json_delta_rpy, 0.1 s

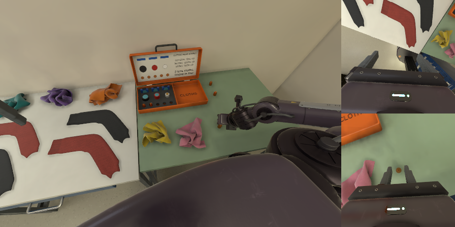R 326 -434 70, 43 -24 -87, -50 -87 0, 34. L 428 280 377, 0 0 -100, 2 -100 0, 110. Base. Head -26 54. Camera 119 -33 641, 52 -25 -81, -43 -90 0

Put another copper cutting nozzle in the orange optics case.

{"right": {"position": {"x": 0.0, "y": 0.1, "z": -6.7}}}
